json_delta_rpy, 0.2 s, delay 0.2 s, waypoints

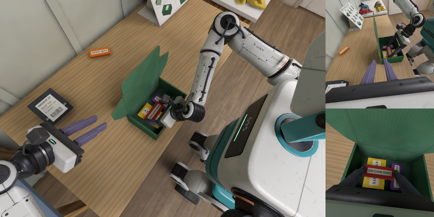R 437 16 48, 57 0 -82, 0 -100 0, 107. L 522 225 240, -1 -76 -64, -100 1 0, 30. Base. Camera 299 260 743, 15 -37 -92, -82 -56 9

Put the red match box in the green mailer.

{"right": {"position": {"x": 0.2, "y": 0.2, "z": -5.4}, "rotation": {"roll": 0.1, "pitch": 0.0, "yaw": -0.9}, "grip": 0.95}, "left": {"position": {"x": -0.1, "y": 0.5, "z": 0.3}, "rotation": {"roll": 0.1, "pitch": 0.0, "yaw": 0.1}}, "base": {"forward": -0.2, "left": -0.1, "turn_left": 0.0}}
